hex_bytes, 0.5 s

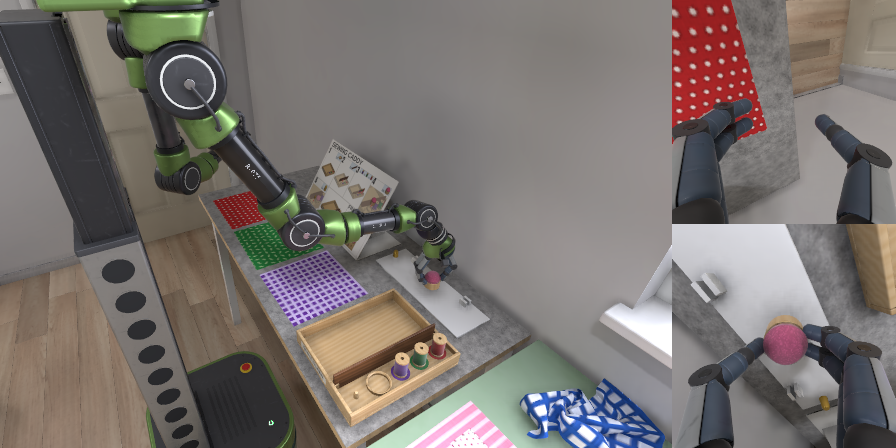R 294 773 872, 0 100 0, -100 0 -9, 38, tips 0 -27 144, 12 28 146, -12 28 146. L -405 700 1508, -11 93 36, -27 -38 88, 69, tips 0 44 146, 12 -43 146, -12 -43 146. Base. Camera 837, 0 56 83, 100 0 0

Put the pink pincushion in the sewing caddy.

7FC80168B800800800D118007F38078008108058008127FE800800800800800800729800800800800800800800800800800800800
